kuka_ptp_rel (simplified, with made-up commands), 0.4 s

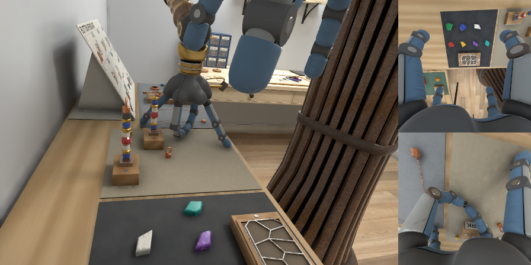R joints 39 90 -115 113 -101 67 -139, 586 -136 5, 0 0 -100, 82 57 0, 10, tips 0 -15 163, 133 0 168, 0 15 163, -134 0 167. L joints -40 93 80 95 -87 -98 58, 752 279 292, 11 -4 -99, 38 -92 8, 195, tips 0 110 179, 110 0 179, 0 -110 179, -110 0 179. Torso joints 351. Camera 952 411 319, -55 -72 -42, -82 56 12

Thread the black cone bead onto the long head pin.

R: PTP_REL {A1 1.15, A2 4.58, A3 4.57, A4 2.78, A5 5.45, A6 2.54, A7 -0.41}
R: GRIP(0.0)
R: SET_ring({ring_x 6.8, ring_y 0.0, ring_z 4.7})
L: PTP_REL {A1 -0.01, A2 0.01, A3 0.00, A4 0.10, A5 0.00, A6 -0.01, A7 -0.09}
